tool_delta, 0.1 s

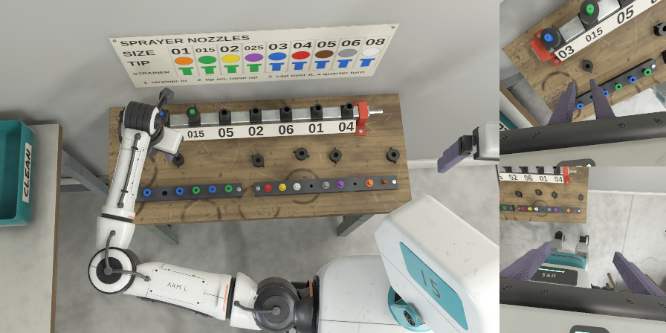R 394 905 230, 0 100 0, 100 0 -6, 128. L -227 1277 362, 0 100 0, 95 0 -32, 30. Base. Camera 1399, -1 97 25, 100 1 0

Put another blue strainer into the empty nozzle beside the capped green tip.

R500500500500500500500 L454489521500499483500 B500500500
